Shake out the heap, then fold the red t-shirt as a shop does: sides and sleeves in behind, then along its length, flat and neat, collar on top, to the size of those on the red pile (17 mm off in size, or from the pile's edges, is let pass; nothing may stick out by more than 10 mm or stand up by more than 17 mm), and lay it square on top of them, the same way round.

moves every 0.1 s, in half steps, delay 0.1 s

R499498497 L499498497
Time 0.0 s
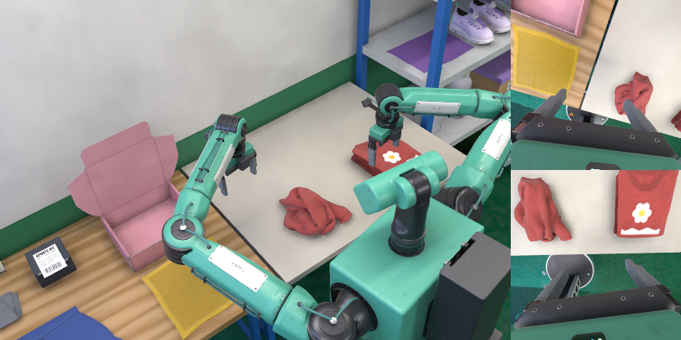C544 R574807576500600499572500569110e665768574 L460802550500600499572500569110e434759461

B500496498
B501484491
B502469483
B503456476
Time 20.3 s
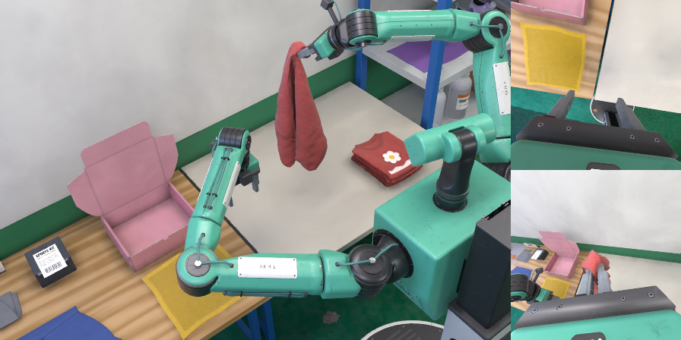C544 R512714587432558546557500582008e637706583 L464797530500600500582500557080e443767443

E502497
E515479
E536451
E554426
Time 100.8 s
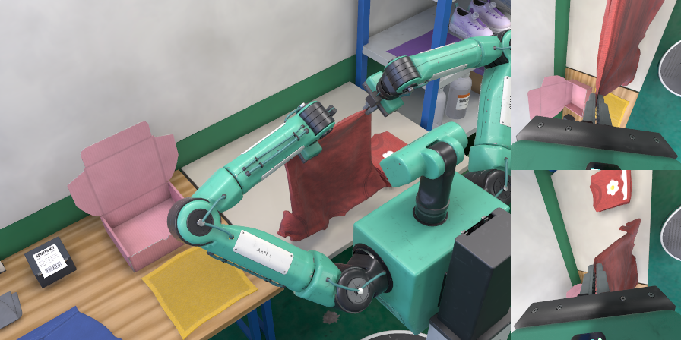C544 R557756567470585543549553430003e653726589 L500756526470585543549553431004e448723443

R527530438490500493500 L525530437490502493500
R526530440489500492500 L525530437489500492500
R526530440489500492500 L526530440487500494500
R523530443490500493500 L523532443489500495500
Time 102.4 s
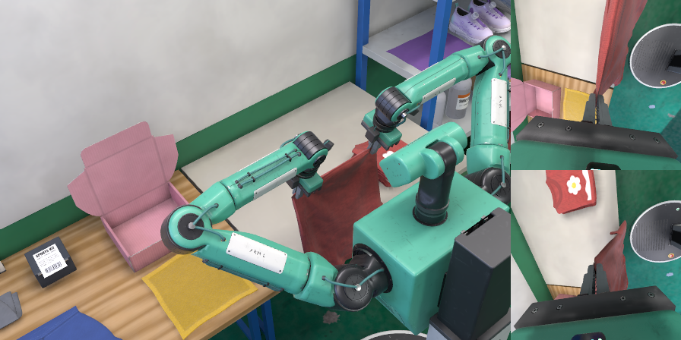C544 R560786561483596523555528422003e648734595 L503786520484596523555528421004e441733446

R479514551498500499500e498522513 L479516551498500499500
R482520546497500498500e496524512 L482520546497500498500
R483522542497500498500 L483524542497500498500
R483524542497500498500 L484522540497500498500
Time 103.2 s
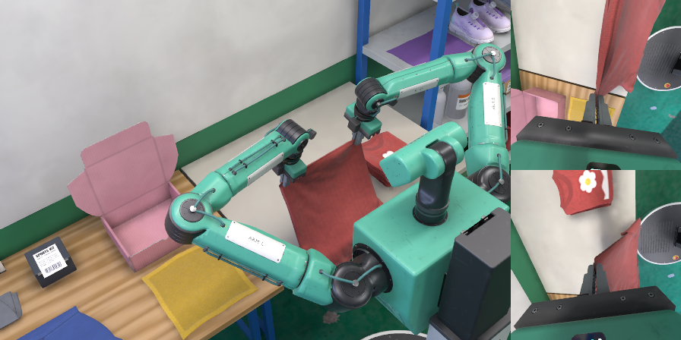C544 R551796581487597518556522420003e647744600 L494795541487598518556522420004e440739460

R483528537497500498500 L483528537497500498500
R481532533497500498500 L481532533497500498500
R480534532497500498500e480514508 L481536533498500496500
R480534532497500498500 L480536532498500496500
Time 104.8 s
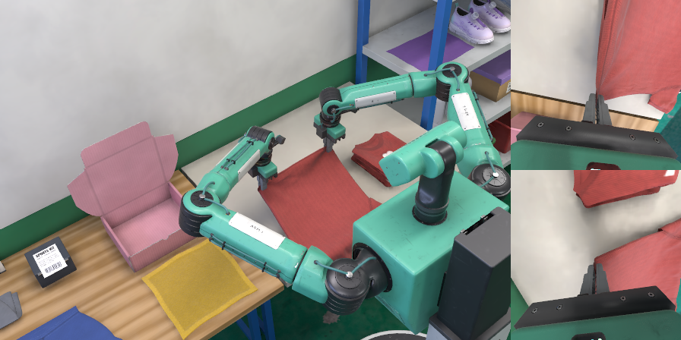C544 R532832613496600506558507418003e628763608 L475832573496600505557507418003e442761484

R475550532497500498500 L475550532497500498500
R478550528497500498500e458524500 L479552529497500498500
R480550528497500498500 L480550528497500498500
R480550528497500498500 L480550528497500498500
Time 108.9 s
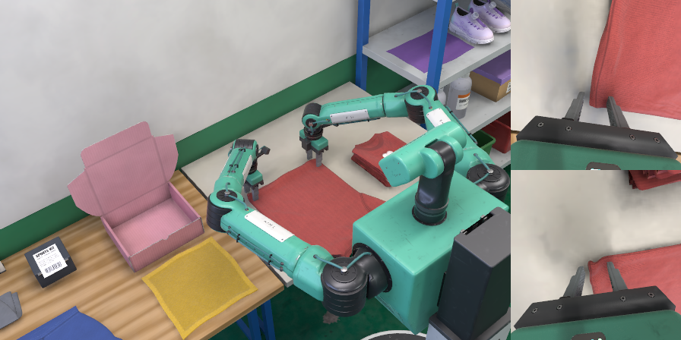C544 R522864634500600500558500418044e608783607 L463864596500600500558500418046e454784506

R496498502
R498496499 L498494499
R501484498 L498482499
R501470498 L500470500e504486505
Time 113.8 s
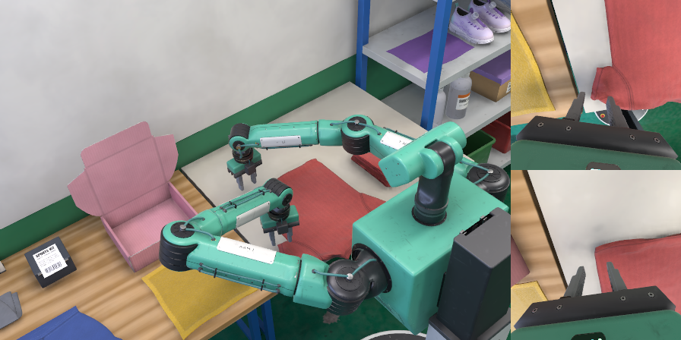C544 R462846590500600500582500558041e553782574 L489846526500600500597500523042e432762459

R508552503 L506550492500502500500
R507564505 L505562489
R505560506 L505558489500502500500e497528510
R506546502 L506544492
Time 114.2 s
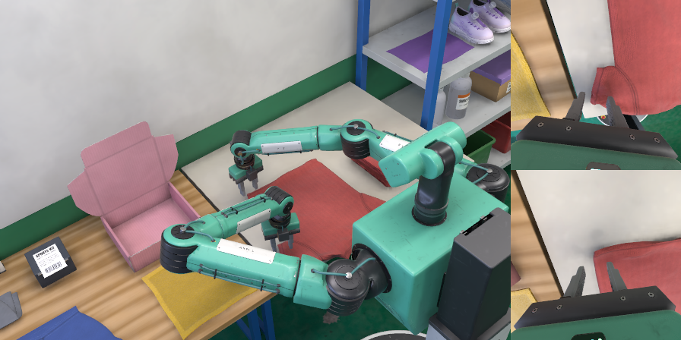C544 R462855591500600500582500558041e553787574 L490855525500600500598500522042e432767460

R506528499 L504528498
R504522498 L503524500
R504520498 L503522500
R504512498 L503512500
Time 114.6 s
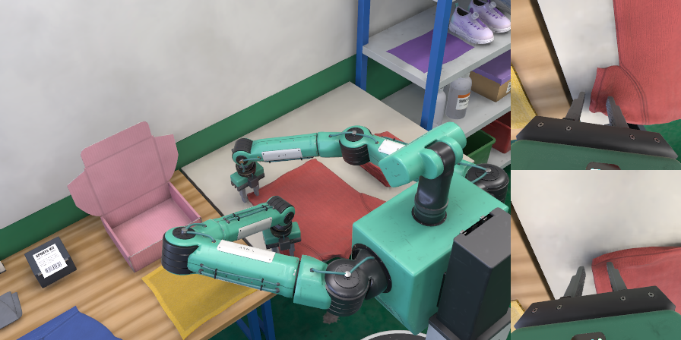C544 R462864592500600500582500558041e552792572 L490864524500600500598500521042e432772463

hold
R503500500
hold
hold
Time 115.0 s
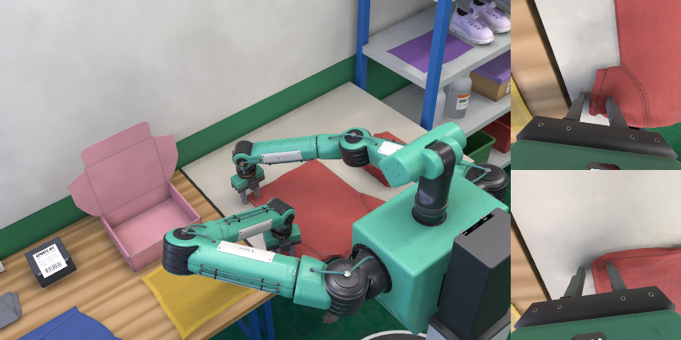C544 R463865592500600500582500558041e552793572 L490865524501600500598500521041e432772462

R504498501500500503493 L503502500500500500493
R507498500500500503487 L506502502499500502487
R508500503500500500500 L507502500
R508500503500500500490 L507502500502500501492
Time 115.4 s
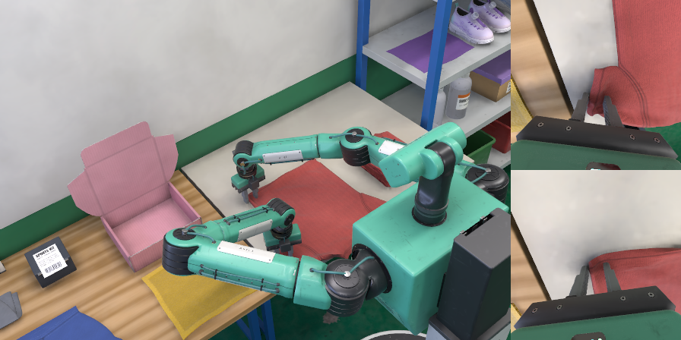C544 R463865592500600500582500558029e553792573 L491865524501600500598500521028e432772463

R509498501500500500490 L507502500
R509498501500500500497 L507502500499500502495
R509500504 L509502501
R509500504499500502494 L509502501500500500495
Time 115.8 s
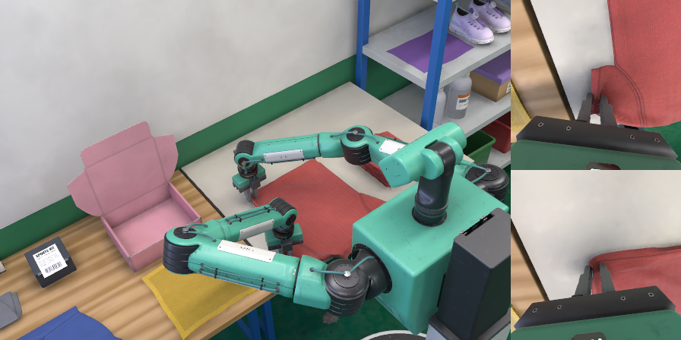C544 R464865592500600500582500558016e554792574 L492865524500600500598500521015e432772464

R508498503 L509502501500500500500
R506500502500500500497 L507502500500500500496
R508500503 L509502501
R509498501500500500495 L509502501
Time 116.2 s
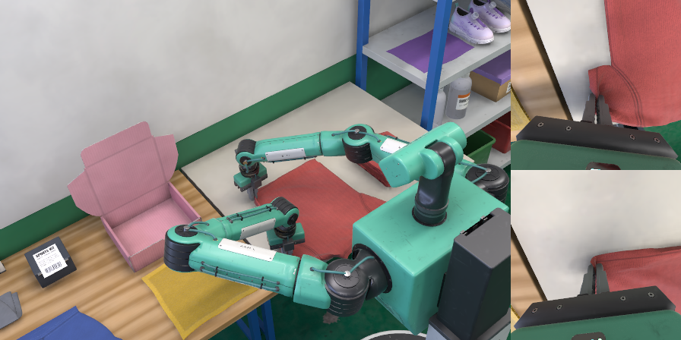C544 R465865593500600500582500558004e555792576 L493865525500600500598500521005e432772465

R509500504 L509502501
R509500504 L507502500
L506502499
hold
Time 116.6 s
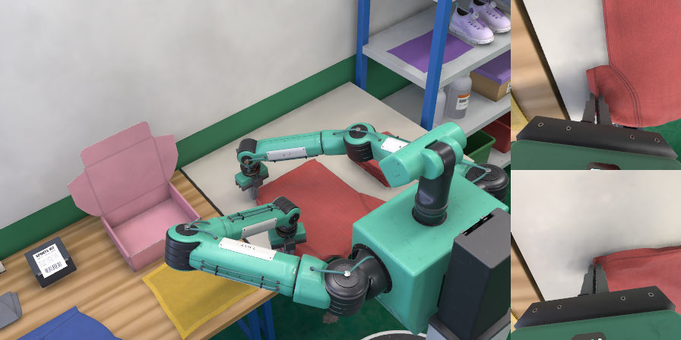C544 R466865594500600500582500558003e556792577 L494865525500600500598500521005e433772466

hold
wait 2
R503488500 L506482499499494502500
R504476501 L509462501500488500500
R509470501 L513452506500486500500e505472503
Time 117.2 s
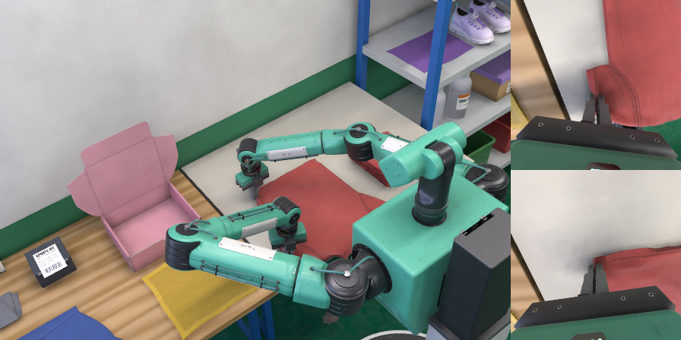C544 R466864594500600500582500558002e557791578 L495862525500600500597500524005e433770466

R509472501 L515452506500486500500
R509478504498500503500 L519456511498486503500
R513480506495500507500 L522460513497486505500
R514482508493500510500 L528460520494486508500
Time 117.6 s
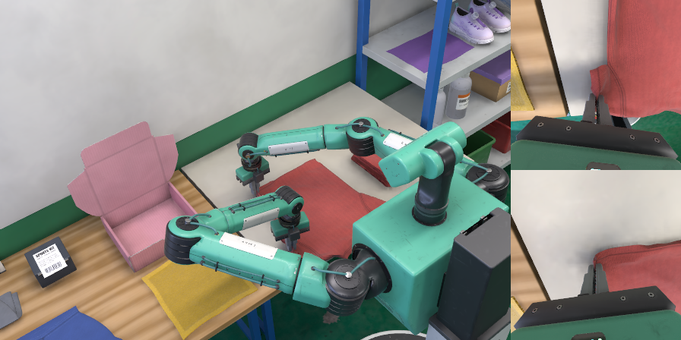C544 R467860595499600500582501557002e559788580 L497854526499600499594501533005e434766468

R516482509491500513500 L532464520492486511500
R517482507491500513500 L535468520494486513500
R517482510491500513500 L535470523494486513500e536468560
R517486510490500515500 L539474525494486513500
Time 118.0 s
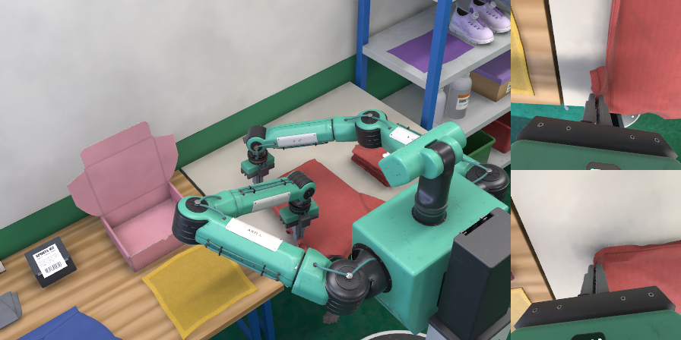C544 R470856597490599493581513557002e569787589 L504845532491599494589511544005e442758482

R519488511490500515500 L542476527494486513500
R522490511490498515500 L544482528495486511500
R522490511490498515500 L544486528494486513500
R521494512491500513500 L544492528495488514500
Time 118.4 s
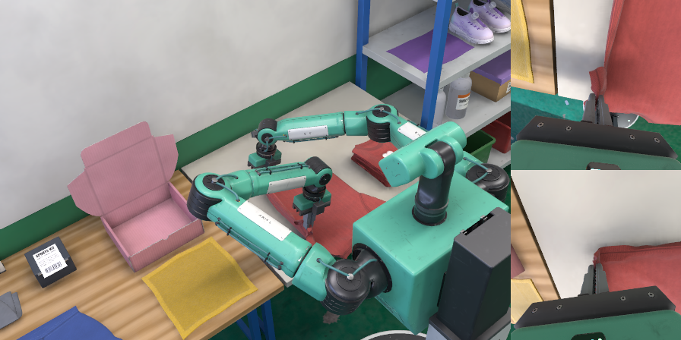C544 R474854599480597486579524556002e576788594 L512841537484598488584520551005e450754493

R521496512491500513500 L545494530495488514500
R521498512490500515500 L544498528496486512500
R521498512490500515500 L544504528498486513500e563496557
R519500511491500513500 L542508527497486515500
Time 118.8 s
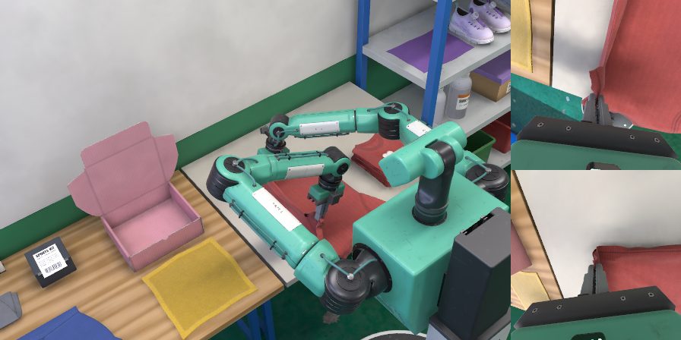C544 R478853602470593479576536554002e586791599 L521840544476595482576530558005e462753507

R517502510491500513500 L542512527497486515500
R516504509490500515500 L539516525498488513500
R516508509490500515500e530520509 L535520523497488515500
R516508509491500513500e527520507 L532524520497488515500
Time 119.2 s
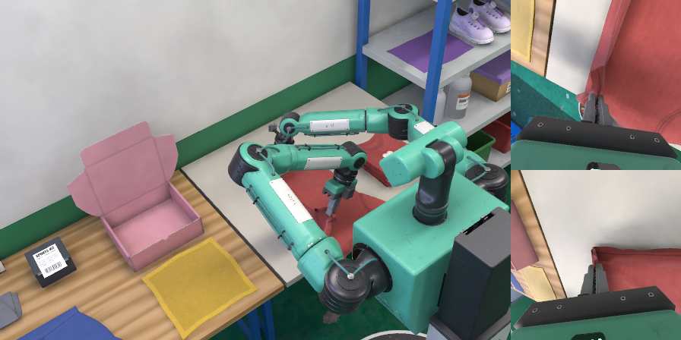C544 R482854605460587472571549550002e596797603 L531844550466591477564540565005e479755520

R514508508491500513500 L529526518498488513500
R511510505491500513500 L526528516500488514500
R509510504491500513500 L522532513498488516500
R508512503491500513500 L517534510498488516500
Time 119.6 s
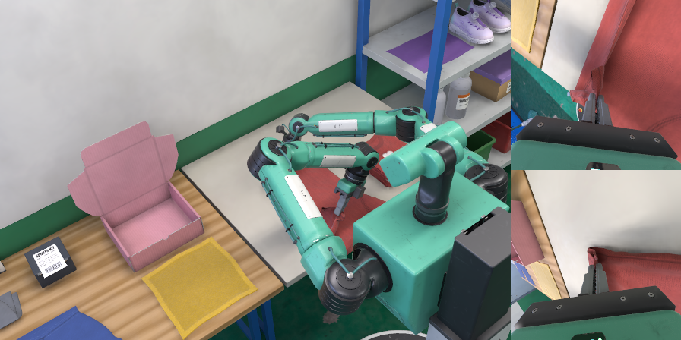C544 R485856607452581466566559546002e602802604 L537850555459586471553548570005e491760528

R506514502491500513500 L514536508500488514500
R504514501493500510500 L509536504502488511500
R503512500 L504534501504490508500
L501520498503494502500
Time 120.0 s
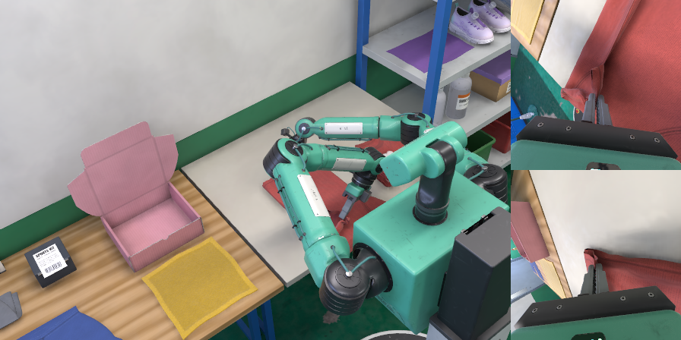C544 R486859608446575462561567543002e605807604 L540857557453582467542553573004e497765531

L500506497
R500498497
hold
hold
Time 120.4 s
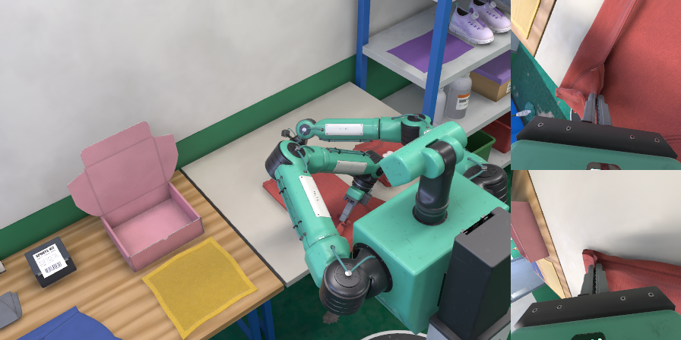C544 R486860608445574462561567543002e605808603 L540860557453582467540553575004e498767532

hold
hold
R498500496
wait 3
R498494496500500500510 L498496496502500501506
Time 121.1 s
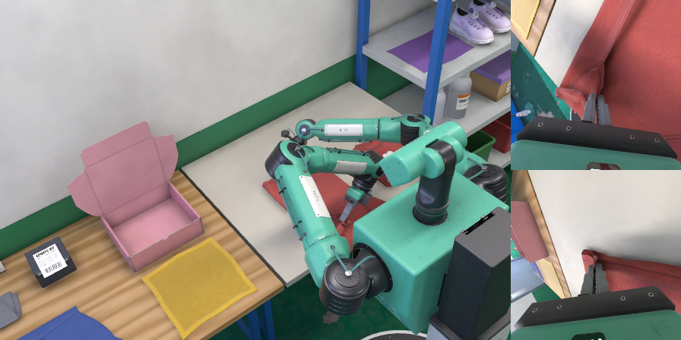C544 R486861608445574461561567543002e605808603 L540860557453582467540553575004e498767532

R495490494500500500517 L496494492502500501516
R491488491 L495492489e497492498
R491490491500500500510 L495492487500500500510e497492498
R493490493 L495492489e497492498
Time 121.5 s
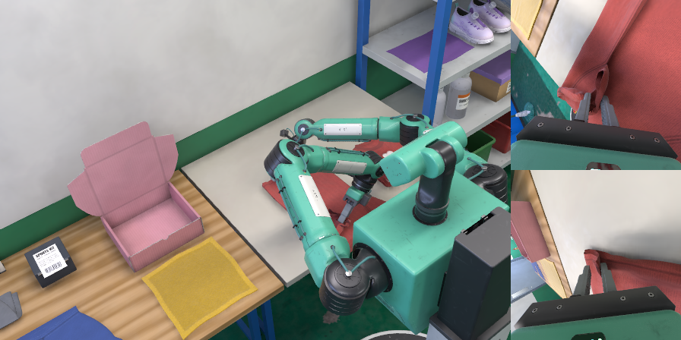C544 R485859607445574461561567543028e604807603 L539859555453582467539553575029e498765531

R495490494 L495492489e494498498
Le494500498
L501498496
R506496502 L508496503
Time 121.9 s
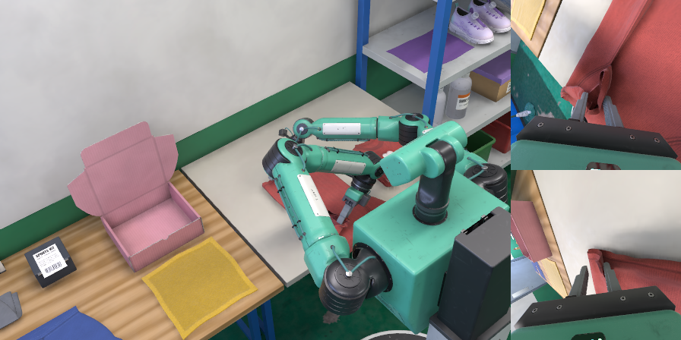C544 R484858607445574461561567543029e603806603 L539858554453582467539553575030e497764531

R514492508 L514494508
R517490510 L517492510
R517492510 L517492510
R517492510 L516492509
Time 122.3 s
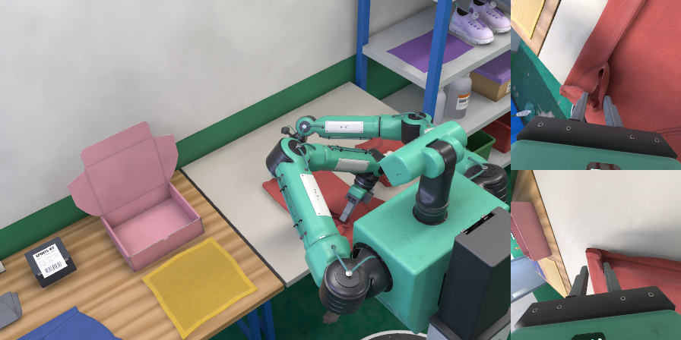C544 R487857609445574461561567543029e605806604 L542857556453582467539553575030e499764531

R517488510 L516488509
R514470508 L514470508
R513450506 L513450506
R512438504 L511440505
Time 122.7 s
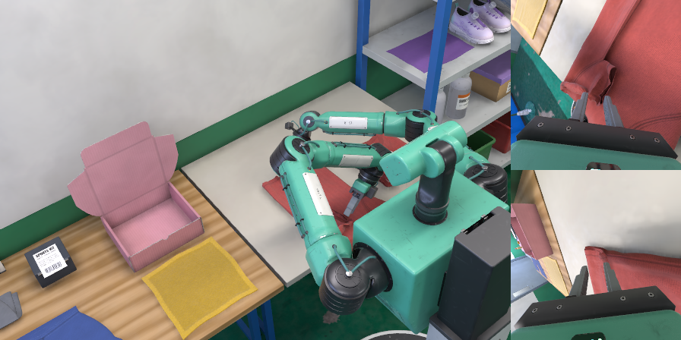C544 R490853611445574461561567542029e609805605 L545852559453582467539553575030e502763532

R515440503503500500503 L507440505500500497500e500470493
R529456508508500489500 L486454502504506491500e471466482
R545472510515500479500 L466466500508514481503
R549480507518500474500 L453472496510516475500
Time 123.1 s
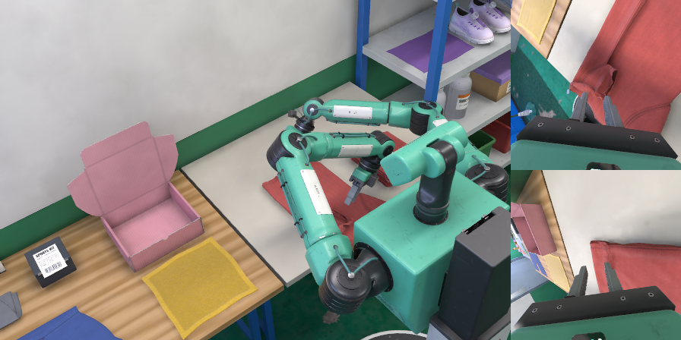C544 R496842613449579465564562545032e612798607 L544841560456585471544549575030e500756530

R552482510520500472500 L453472496511516474500
R554478511518500474500 L456472496513518475500
R554478511518500474504 L458472497512518476503
R554478511518500474500e502452501 L458470497510516475500e456500472
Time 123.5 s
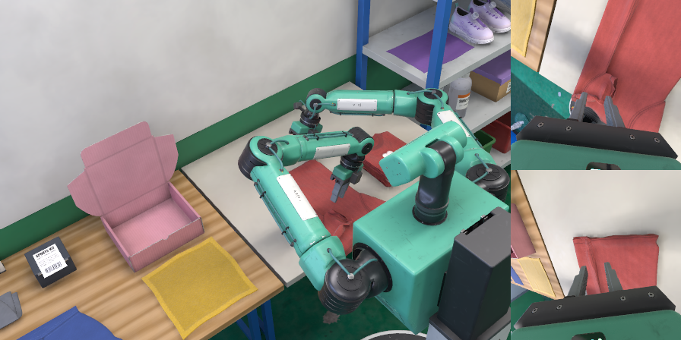C544 R507838616466591477575541552032e616787609 L534836560470594483562532571036e481752520

R552478510520500472500 L456470496510516475500e423500443
R554476511520500472500 L455470495513518475500e417510437
R552476510518500471503 L453470496511518474504e423514436
R552476510517500473500 L458470497510516475500
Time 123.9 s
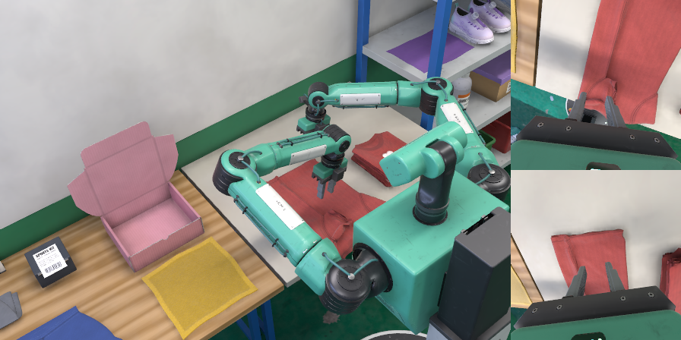C544 R518833619485598490581517557039e618777609 L525829559487599494576514564040e464751508

R556478508517500476500 L456472496511514478500
R568488484512500484500 L440480494508510486500
R576502455 L423490492
R582508443 L416494494
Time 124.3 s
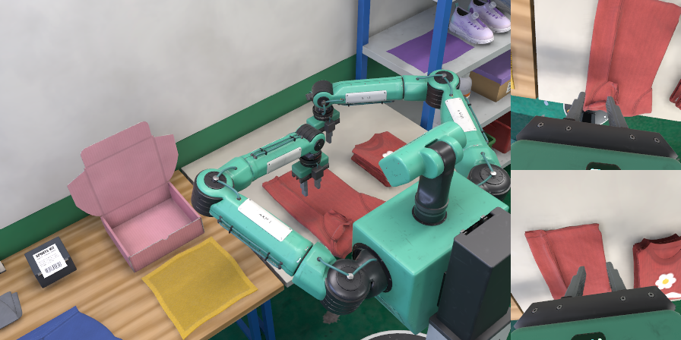C544 R532830617500600500582500558039e622770609 L513825559500600501582500557040e450754494

R582508443e574500499 L416494494
R582510443e577500495 L411494494
R580510442e576504493 L413494492
R580508442 L414494493
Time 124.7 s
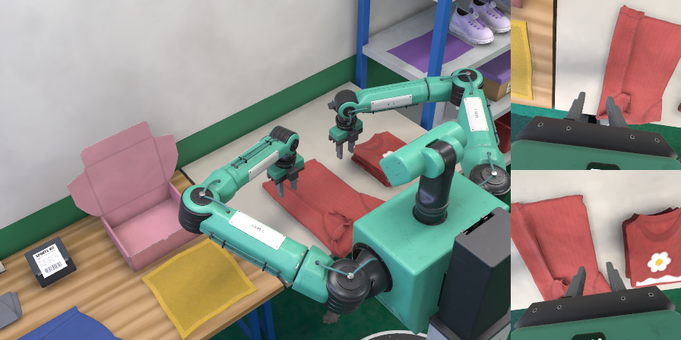C544 R549833606500600501582500558039e640770608 L494824558500600500582500557040e442756482

R582508443 L414494493e481508462
R582508443 L414494493e484504464
R574508447 L421494493
R547504465 L450496494
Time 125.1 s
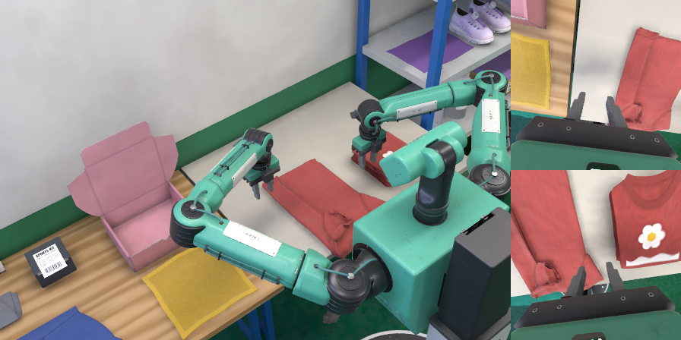C544 R567834594500600500582500558039e657772605 L475823557500600500582500558040e438758473

hold
R501500498 L500498500
hold
hold
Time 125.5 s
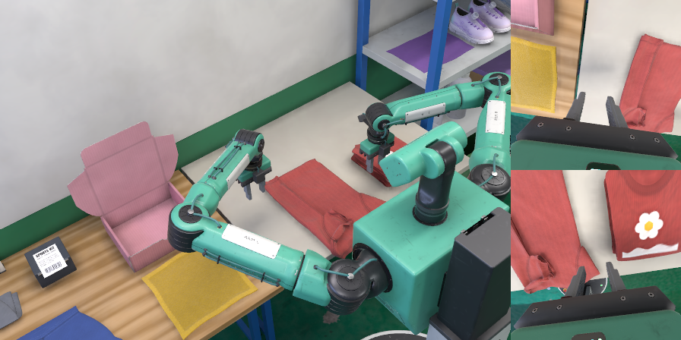C544 R571835591500600500582500558039e663773604 L471823557500600500582500558040e436759470

hold
hold
L502498497
hold
hold
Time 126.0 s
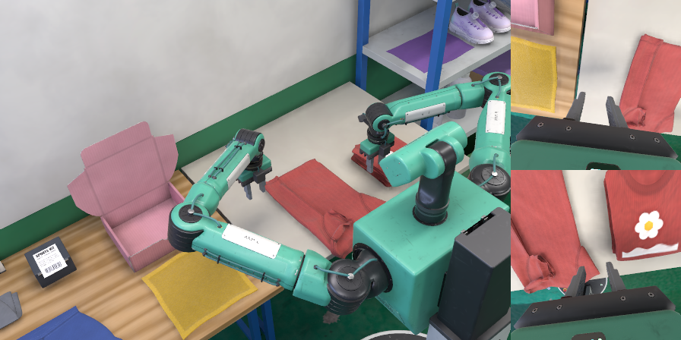C544 R571835591500600500582500558039e663773604 L471822557500600500582500558040e436758470

L500498497
hold
R500500493 L513504516
R503504482 L537512548
R506508477 L554520570
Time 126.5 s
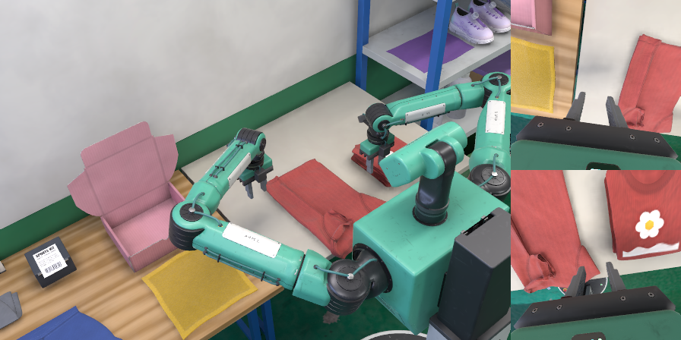C544 R571835590500600500582500558039e663773604 L473823559500600500582500558040e437759472

R507508476 L559522579e544506590
R505506476 L558522578500500500500
R504506473 L557520575
R504506473 L557522575
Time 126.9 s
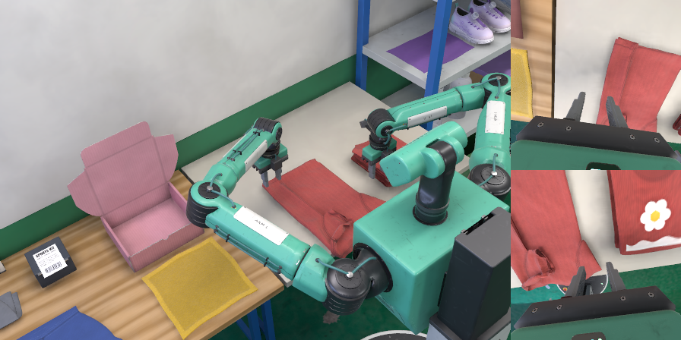C544 R572837585500600500582500558039e662774604 L486828577500600499582500558040e446760490

R504506473 L556520576e559520579
R503508475 L556520576e565518575
R504508473 L555520575e570522574
R504506473 L556522576e577528574
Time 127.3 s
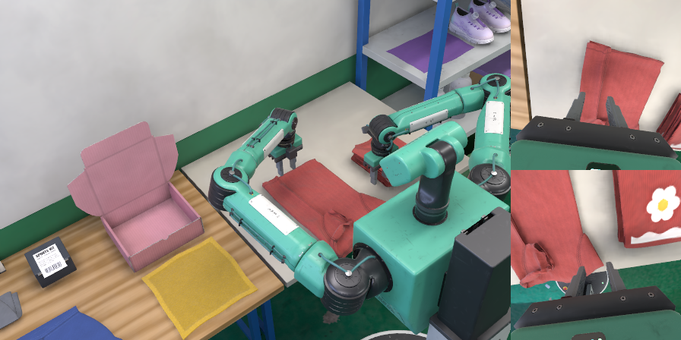C544 R573839579500600500582500558039e662775604 L500834596500600499582500558040e462765511

R503506475 L556522576e582532571
R503506475 L556520576e589534565
R504506473 L556520574e597536564
R504506473 L555520575e609540560
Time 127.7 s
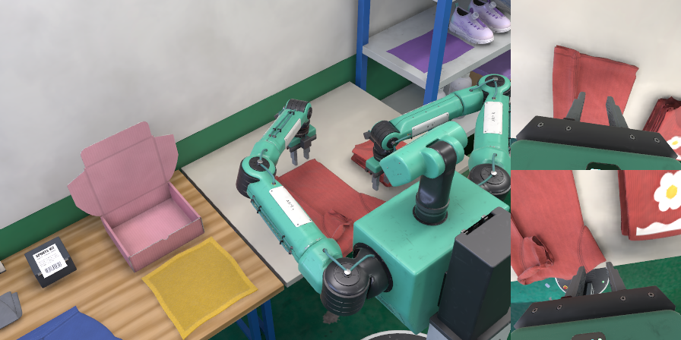C544 R574841575500600500582500558039e661775605 L511838611500600499582500558040e476770522

R504508473 L555522578e632544559
R502506480 L543516557
R501502488 L522506525
hold
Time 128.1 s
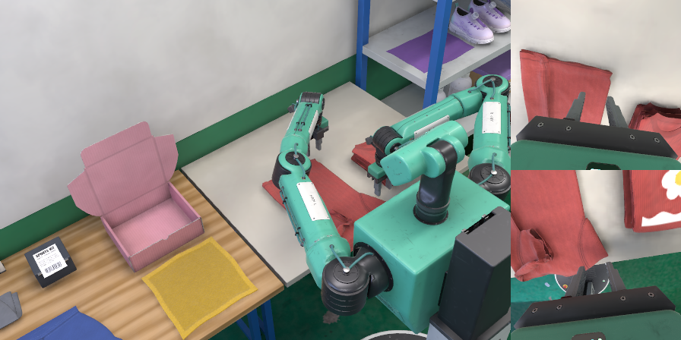C544 R575843571500600500582500558039e660776605 L521842625500600499582501557040e500778534

hold
hold
hold
hold
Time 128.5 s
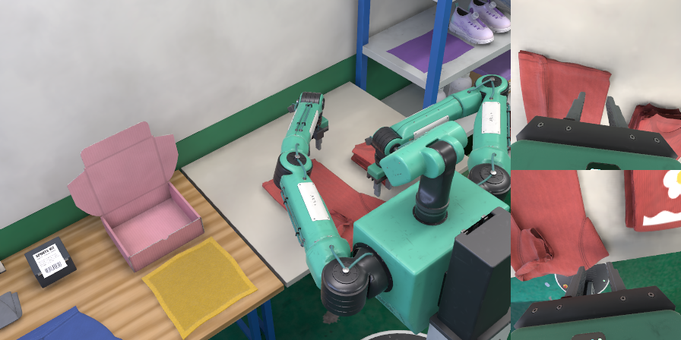C544 R575843570500600500582500558039e659776605 L521843625500600500582500557040e502778534

R501498498
hold
hold
hold
R469504485502496501500
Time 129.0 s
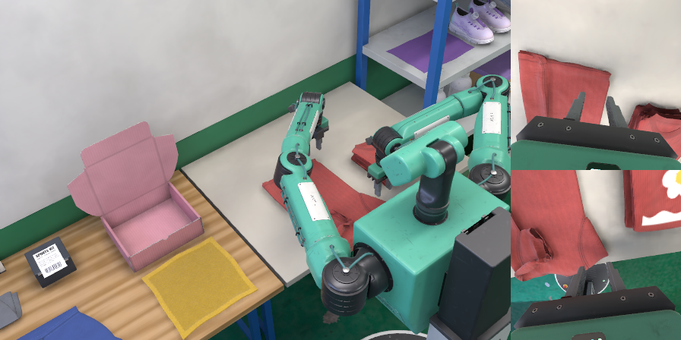C544 R575843571500600500582500558039e660776605 L521843625500600500582500557040e502778534

R438508473502492501500e419496521
R424510468500490500500e405494521
R427508468500490500500
R430508468500490500500 L501496496
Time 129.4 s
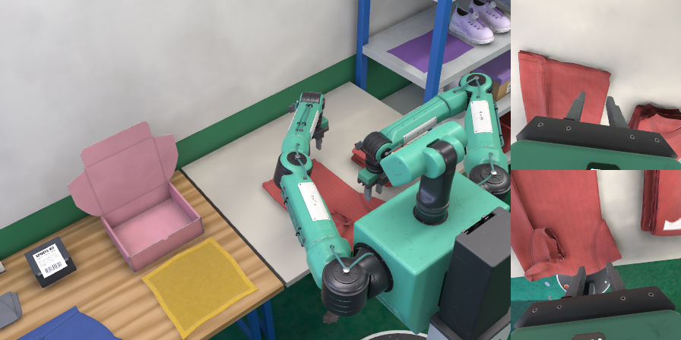C544 R562845566500600500578500562039e640775609 L521843625500600500582500558040e502779534

R429508469500492500500
R429510469500492500500
R429510469500490500500
R427510468502490501500
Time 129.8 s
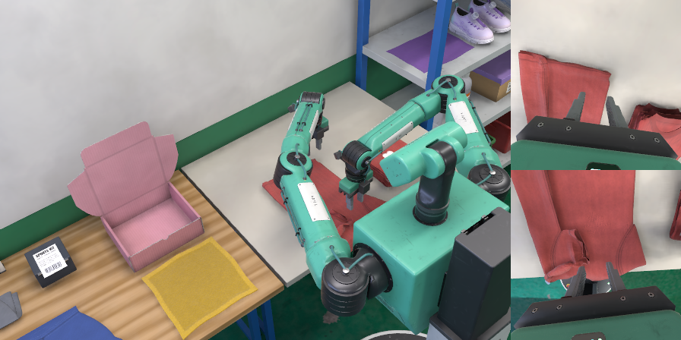C544 R547847559501600500574500567039e620777609 L521842625500600500582500557040e502779534

R427508468500492503497e416502487
R427508468499492502500e421504483
R433510470500492500500
R458518480500494500500
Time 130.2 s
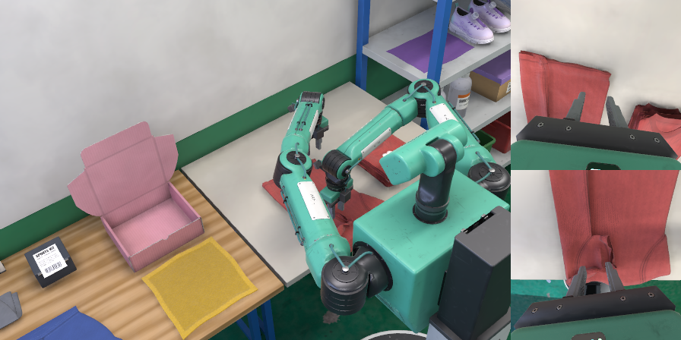C544 R533849554500600500570500572036e607777607 L521842625500600500582500558040e502778534

R481520492
R496528495
R496528495
R496528495
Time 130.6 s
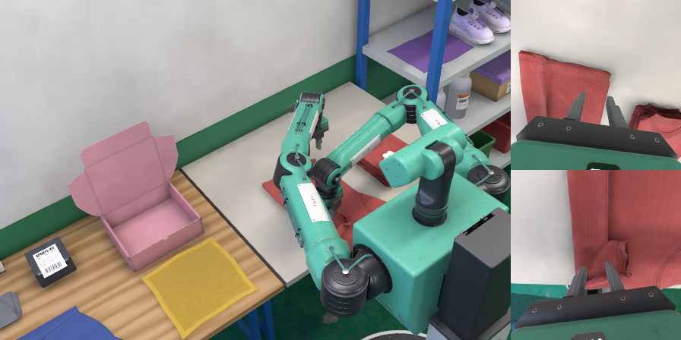C544 R527855551500600500568500573036e600782605 L521842625500600500582500557040e502779534

R496526495
R495526494
R496524492
R505516489
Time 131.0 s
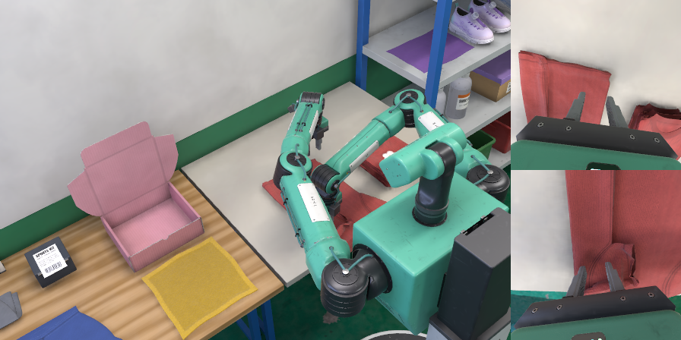C544 R526861550500600500568500573036e598786604 L521842625500600500582500558040e502779534

R512504486
R516498484
R516498484
R514500483
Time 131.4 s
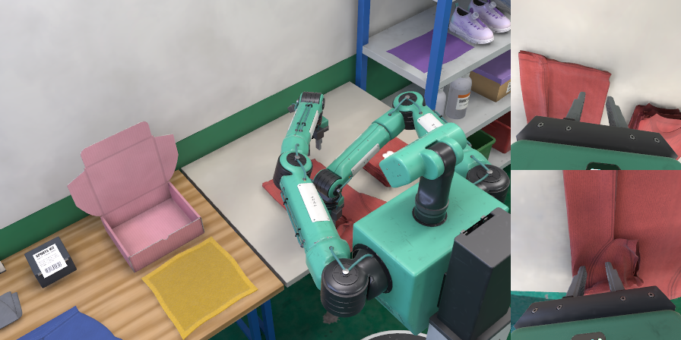C544 R528863548500600500568500573036e598786605 L521842625500600500582500557040e502779534

R514500483
R515498482
R517498483
R516498484
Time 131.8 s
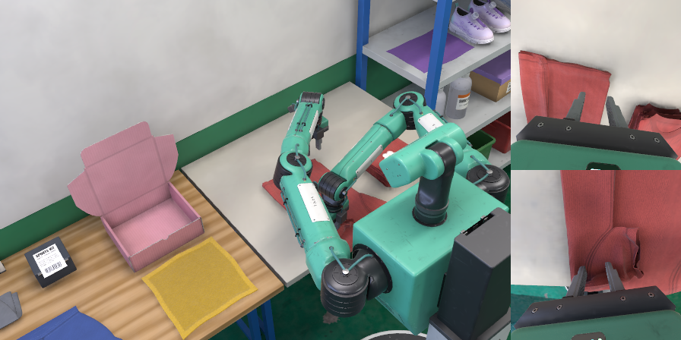C544 R531863545500600500568500573036e599786605 L521842625500600500582500558040e502779534

R515500486
R510500490
hold
R500498497
